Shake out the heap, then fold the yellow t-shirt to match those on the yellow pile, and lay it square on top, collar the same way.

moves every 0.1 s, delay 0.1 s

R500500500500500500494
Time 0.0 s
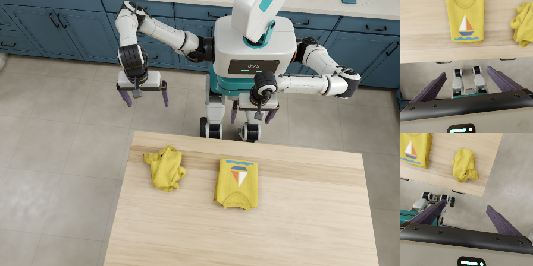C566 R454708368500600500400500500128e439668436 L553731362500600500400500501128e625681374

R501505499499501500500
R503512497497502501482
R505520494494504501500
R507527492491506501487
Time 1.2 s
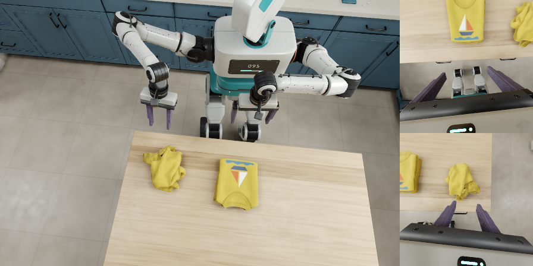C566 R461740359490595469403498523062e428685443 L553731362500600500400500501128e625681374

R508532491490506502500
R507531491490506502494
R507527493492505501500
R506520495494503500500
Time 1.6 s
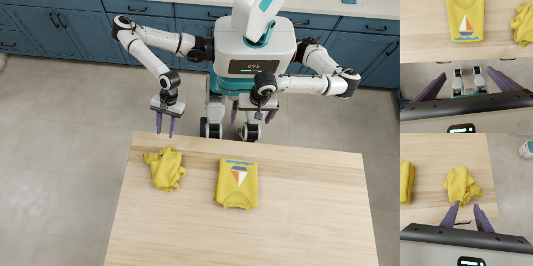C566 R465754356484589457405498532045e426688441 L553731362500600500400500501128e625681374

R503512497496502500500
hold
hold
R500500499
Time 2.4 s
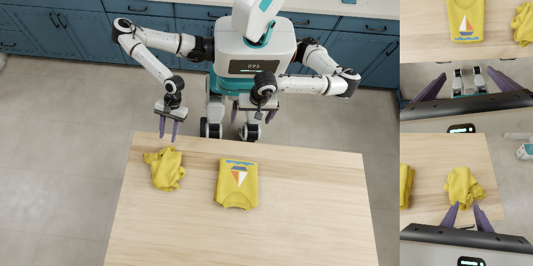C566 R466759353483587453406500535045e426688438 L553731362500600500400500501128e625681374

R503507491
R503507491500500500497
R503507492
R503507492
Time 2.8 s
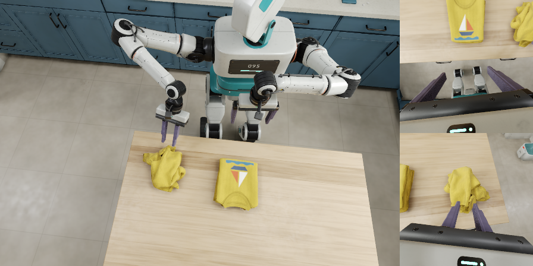C566 R468763350482587454406500535039e428685433 L553731362500600500400500501128e625681374

R503507491
R503507492500500500496
R503507492
R502508492500500500497
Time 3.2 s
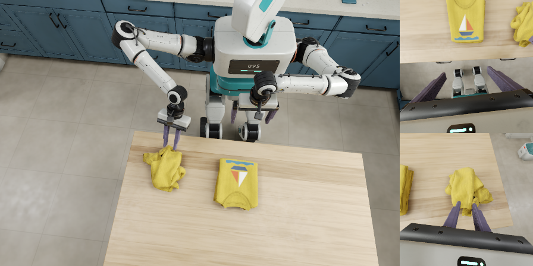C566 R469766346482587454406500535035e430682428 L553731362500600500400500501128e625681374

R502509493
R501510495
R499510496
R496509497
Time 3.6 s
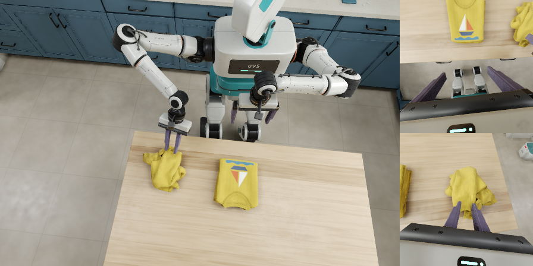C566 R470770343482587454406500535032e432681423 L553731362500600500400500501128e625681374

R493507500
R491504502499500500497
R491504503
R493507502
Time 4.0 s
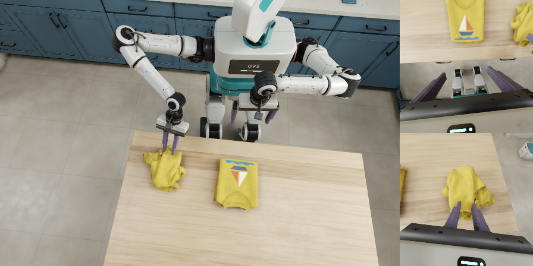C566 R466773343482586453406500535032e431684424 L553731362500600500400500501128e625681374

R496509500
R498510499
R499509499
R500506499
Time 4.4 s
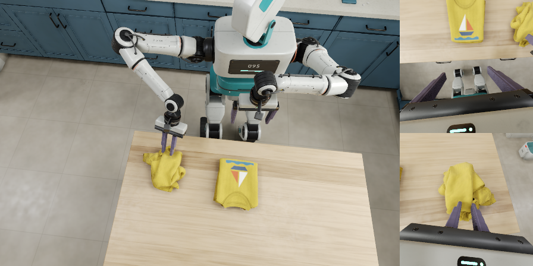C566 R465777343482586453406500535029e429686424 L553731362500600500400500501128e625681374

hold
hold
R500500499
hold
hold
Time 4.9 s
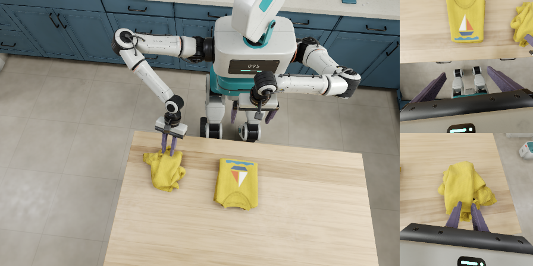C566 R465778343482586453406500535029e430686423 L553731362500600500400500501128e625681374

R500502501501500500500
R500505501
R500506500
R500505500
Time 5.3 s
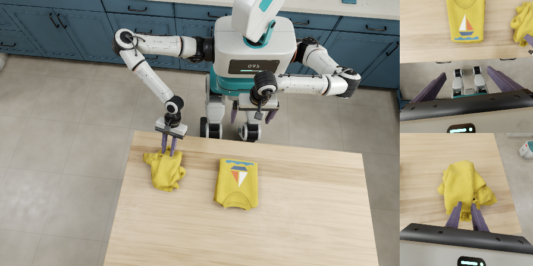C566 R465779343482587454406500535029e430686422 L553731362500600500400500501128e625681374

hold
hold
R500500500500500500494
hold
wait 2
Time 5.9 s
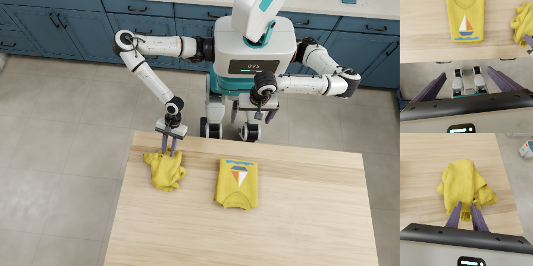C566 R465780343482587454406500535029e430687422 L553731362500600500400500501128e625681374

hold
hold
R500500500500500500494
hold
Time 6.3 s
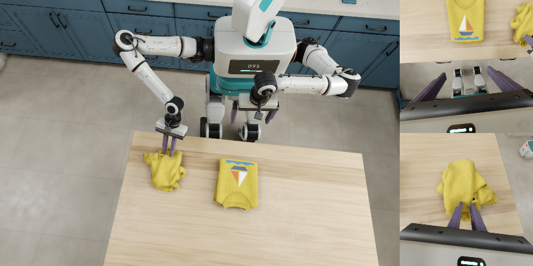C566 R465780343482587454406500535023e430687422 L553731362500600500400500501128e625681374

hold
hold
R500500500500500500494
hold
hold
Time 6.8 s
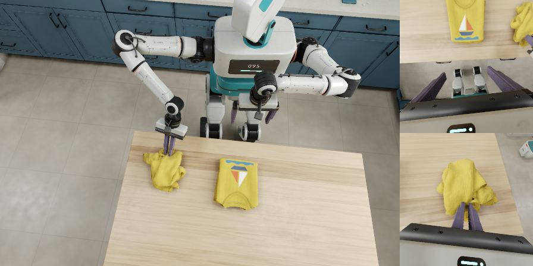C566 R465780343482587454406500535011e430687422 L553731362500600500400500501128e625681374

hold
R500500500500500500496
hold
R500500500500500500495
hold
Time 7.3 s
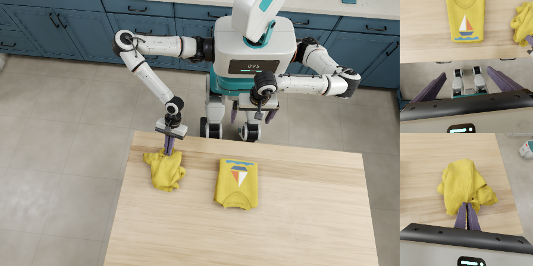C566 R465780343482587454406500535002e430687422 L553731362500600500400500501128e625681374

hold
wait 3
R500492499499499500500
R500482498499498500500
R500472498498498500500
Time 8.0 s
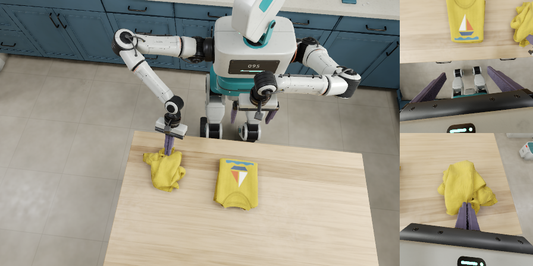C566 R465778343483586453406500534002e430687423 L553731362500600500400500501128e625681374

R500465496498498501500
R500462496498498501500
R500461495498497501500
R499461495497497501500
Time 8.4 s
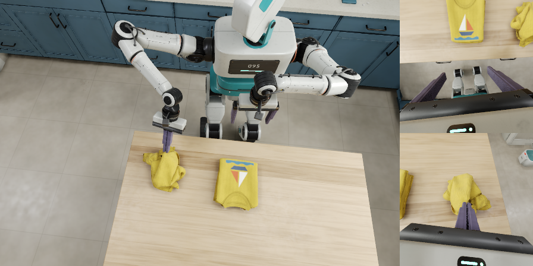C566 R465764341484585450405500531002e429683429 L553731362500600500400500501128e625681374

R500461494497498501500e500496511
R500462495498498501500
R500462495498498501500
R500461494496497501500
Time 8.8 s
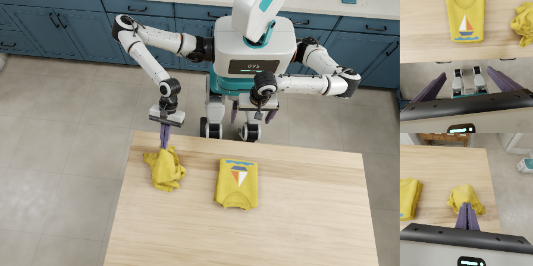C566 R465745339485583446404500527002e430681435 L553731362500600500400500501128e625681374

R501461493494496501500
R501461493493495501500
R501461493493495501500
R503460493493495501500
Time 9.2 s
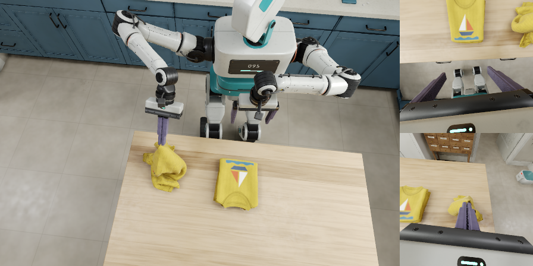C566 R465728336488577438402501520002e430680439 L553731362500600500400500501128e625681374

R503461492493495501500
R503461492493495501500
R504461492494495501500
R504460493494495501500
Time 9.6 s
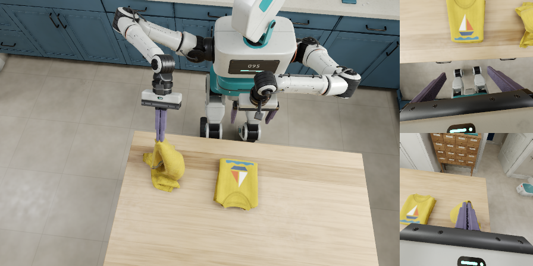C566 R467712333491571430401501514002e431678441 L553731362500600500400500501128e625681374

R504460493493495501500
R504461493493495501500
R504461493493495501500
R504460493492495501500
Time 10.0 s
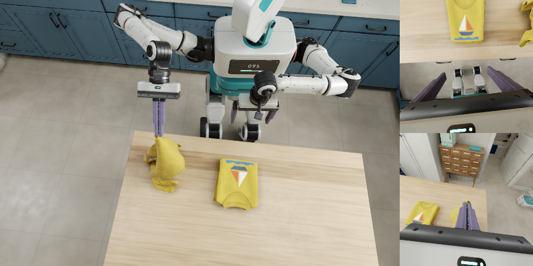C566 R469693330496563423400501505002e433675442 L553731362500600500400500501128e625681374

R505460493491495500500
R505460494491495500500
R505460494491496500500
R506460494491496499500
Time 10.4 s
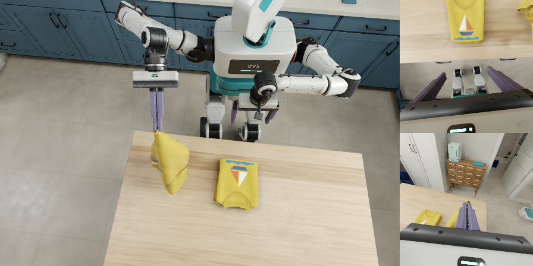C566 R470677327502554416400501498002e435672443 L553731362500600500400500501128e625681374

R506460494491495499500
R506459495490495500500
R507459495490495500500
R508459495490495499500
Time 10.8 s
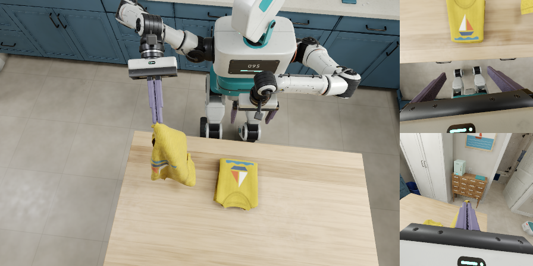C566 R473657325509541409400501491002e437670442 L553731362500600500400500501128e625681374

R508461496490495499500
R507468497491496499500
R505477498493497499500
R503488499
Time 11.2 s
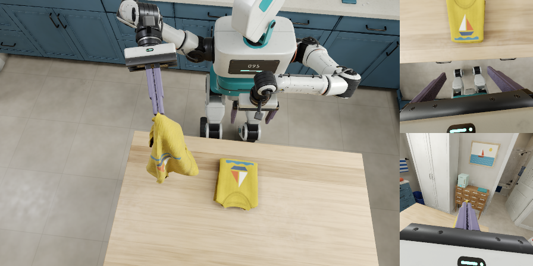C566 R476643323515530406401501484002e438668440 L553731362500600500400500501128e625681374

R501497500498499500500
R500500500
hold
hold
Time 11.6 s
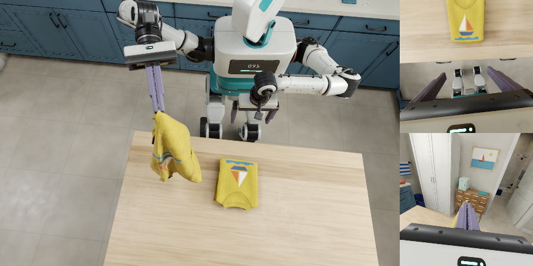C566 R477640323517526405402500483002e438668440 L553731362500600500400500501128e625681374

hold
hold
hold
hold
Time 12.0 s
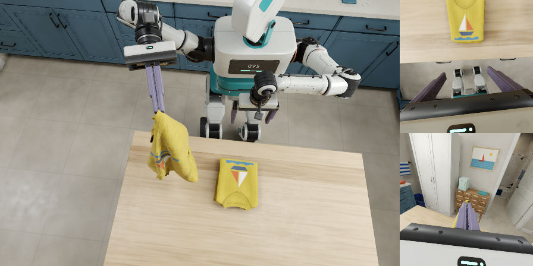C566 R477640323517526405402500483002e438668440 L553731362500600500400500501128e625681374

hold
hold
hold
hold
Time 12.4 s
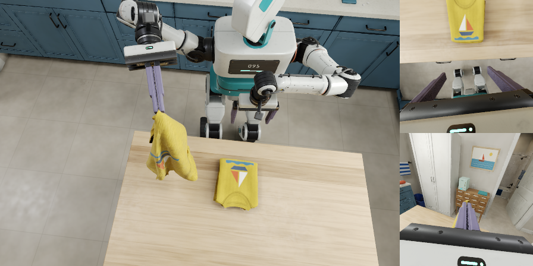C566 R477640323517526405402500483002e438668440 L553731362500600500400500501128e625681374

hold
hold
hold
hold
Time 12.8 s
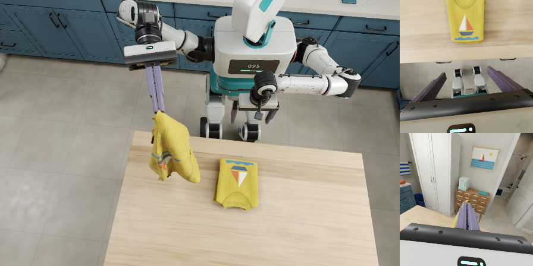C566 R477640323517526405402500483002e438668440 L553731362500600500400500501128e625681374

R501502500502502497500e500500498 L500499500498501500500
R502504500503503493500 L500497500496502501494
R504507500505505490500 L500495499494502501500
R505508501507506488500 L500494499492503501490
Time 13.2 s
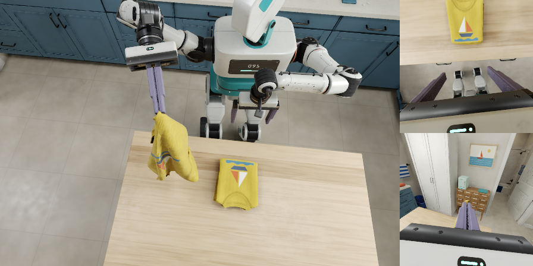C566 R478641323516528405401506485002e438668440 L553730362500600497400500502128e625680375

R505509501508506486500 L500494499492504501500
R505509501508506486500 L500494499492504501496
R505509500508507486500 L500493498491503502500
R505508501508507486500 L500493498491503502496
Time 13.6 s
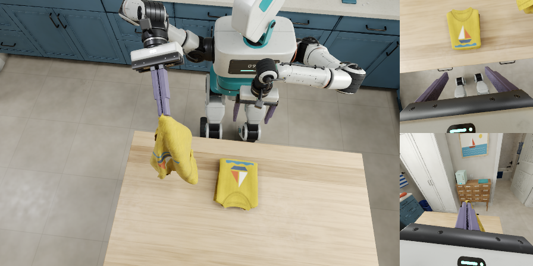C566 R480645323513537408404529498002e442664440 L553728362497599483400499508114e627677376

R506508501508507486500 L500494498492504501500
R504508500508507486500 L500494498492504501496
R504508500507506486500 L500493498492503501500
R505507501507506486500 L500493497492503501496
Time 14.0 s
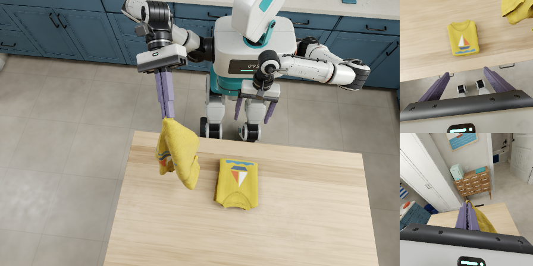C566 R482649323512546412413548513002e446660439 L553725361494595471401498514106e630675378

R505506501508507486500 L500493498492504501500
R506507501508507486500 L500493498491504502496
R505506500508506486500 L500493497491503502500
R505506501508506486500 L500493497492503501495
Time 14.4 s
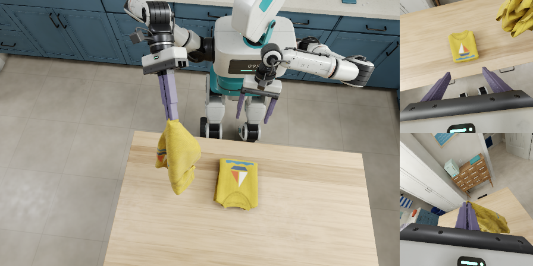C566 R485652324514553416427563528002e448658437 L553722360490591459402498519098e633673380

R505505501507507486500e502499492 L500493497492504501500
R505505501507507486500e500502489 L500492497492504501497
R504504500507507486500e501501490 L500492497492503501500
R504503500507507487500 L500493498492503502497
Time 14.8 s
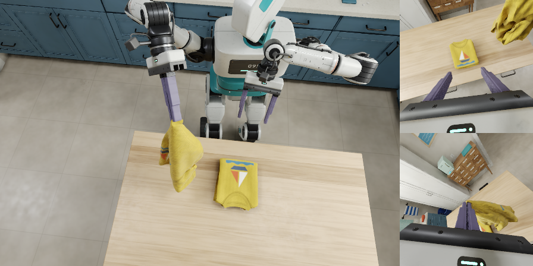C566 R486654324517559421443571541002e450657434 L553719358487585450403499524090e635672382

R504503501506509487500e502498495 L500494498493504502500
R504503501505511487500e500501495 L500495498494504503497
R503503500504511488500e501500497 L498495498495504503500
R503502500504511488500 L498495497495504503497
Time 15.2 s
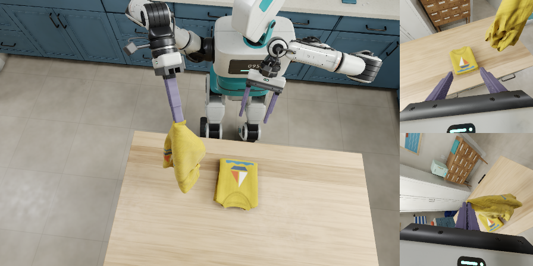C566 R488656324519563425468577556002e451657431 L553716357480578441405499530084e639672383

R504502500504511488500e503498497 L498495497495504503500
R504502500505511488500e500501495 L499495498494504503497e509500503
R503502500505511487500e501499496 L498494498494504503500e509500504
R503502501504511487500 L497494497495504503497
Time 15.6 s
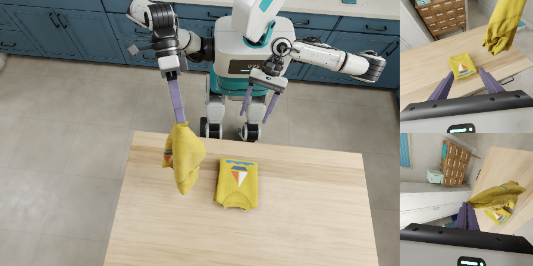C566 R490656324518565426489576564002e452657430 L552714356474573437407497536078e643672384

R503501501504511488500e502500498 L496495497495504503500
R503502500505511488500e501501494 L497495497495504503497
R503502500505512488500 L496494497495504503500
R504502500504512488500 L496494497494504503497
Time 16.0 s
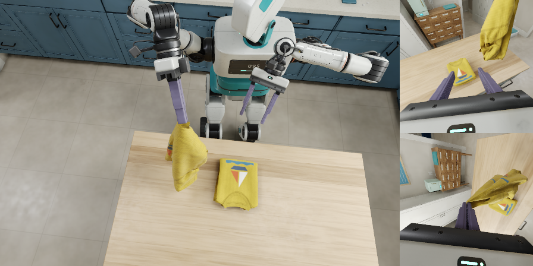C566 R491657325518567428518570569002e452656429 L550711355466565432409496542072e646674384

R504502501504511488500e500501496 L496494498494504503500
R503502501504511487500e498503493 L496494497495504503497
R502502500505511487500 L495495496495504503500
R503501500505511488500 L495494496495504503497
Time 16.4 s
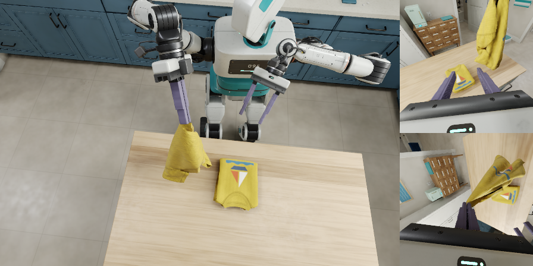C566 R493658325518568429543559568002e453656427 L548708353459558429412496548066e649676385

R504501500504511488500 L495494497495504503500
R504501501504511488500e499501497 L495494497494504503500
R503501501504511488500e499501495 L494494496494504503500
R503501500505511487500 L494494496495504503494
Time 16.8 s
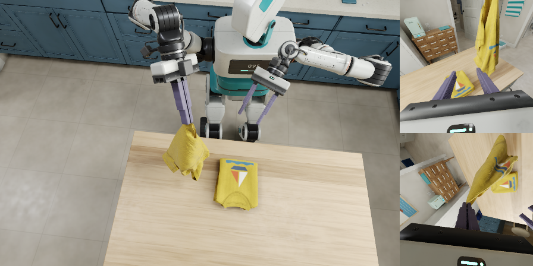C566 R494659325519570431564545563002e454656426 L546705352452550428416497554063e651678384

R504501500505511487500e501500497 L494495496495504503500
R503501500504512488500e501500497 L494494496494504503500
R503501501504512488500e500501497 L494494496494504503500
R503501501505511488500e499502495 L494494497495504503495
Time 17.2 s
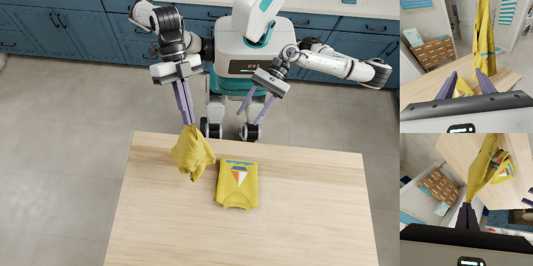C566 R496659325521571433581526552002e454656425 L543703350446541427419498559057e653680383

R503500500505511488500 L494494496495504503500
R503500500504511488500 L494494496495504503500
R503500501503509490500 L496495497496503502500
R502500501502506493500 L497496498497502502500
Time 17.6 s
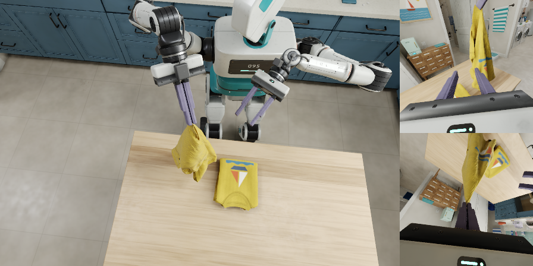C566 R497660325522572434592507539002e455656424 L541700348440533428423499564052e655684382

R501500500501503496500 L498498499498501501500
L500500500499500500497
L500500500500500500497
L500500500500500500497
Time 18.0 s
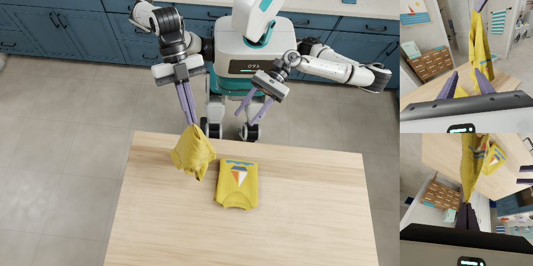C566 R497660325524572434593502536002e455656424 L540700348439531427424500565052e655685382

L500500500
hold
hold
hold
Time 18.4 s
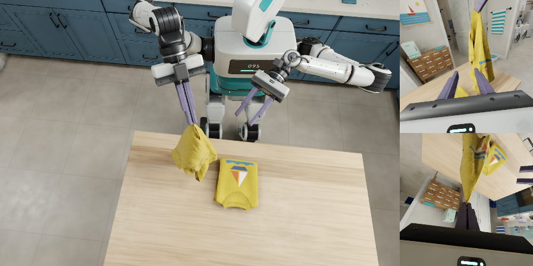C566 R497660325524572434593502536002e455656424 L540700348439531427424500565049e655685382

hold
hold
hold
hold
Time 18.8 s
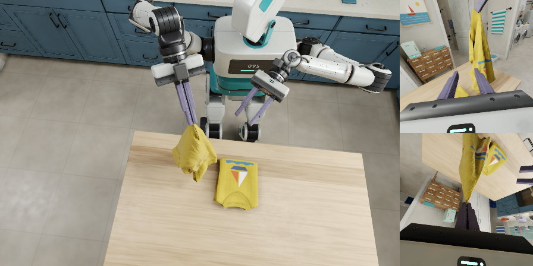C566 R497660325524572434593502536002e455656424 L540700348439531427424500565049e655685382

hold
hold
L496500496
L492500492499499501500
L487501488499497501500
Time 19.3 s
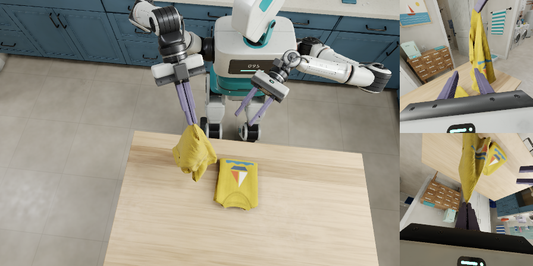C566 R497660325523572434593502536002e455656424 L539700347439531427424500565049e654685382

L484502484499497501497
L482502482498497501500e479498492
L482501483498497502500
L483500484498496502500
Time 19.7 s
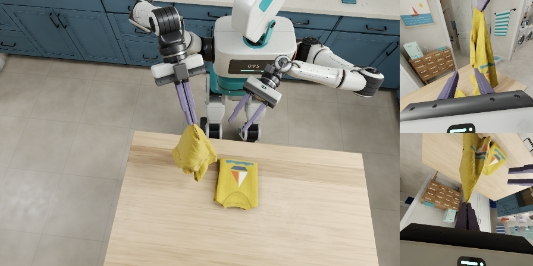C566 R497660325523572434593502536002e455656424 L533700340441529424421500561049e646684378

L483501483498496501495
L482502483498496501500
L481502485498496502497
L481502487497495502500
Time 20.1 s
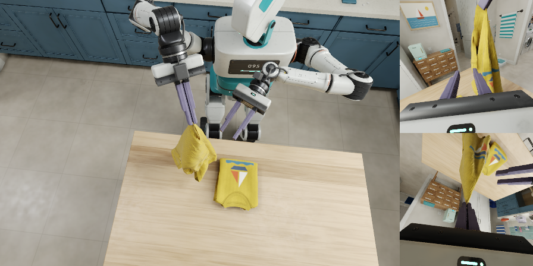C566 R497660325523572434593502536002e455656424 L525701333446525420417500556041e636685374

L480501488497495502500e470499496
L478502491498496502500e472499497
L477503494
L481503496500500500500
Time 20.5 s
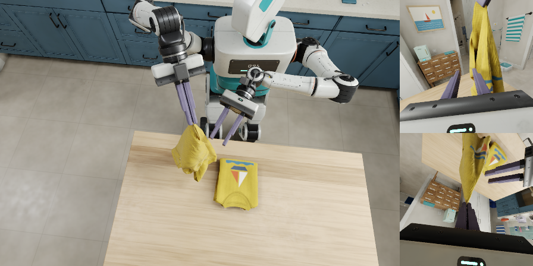C566 R497660325523572434593502536002e455656424 L517701328450521416414500551038e623685372

L487502498500501500497
L494501499500501500497
L498500500500500500497
L500500500500500500497
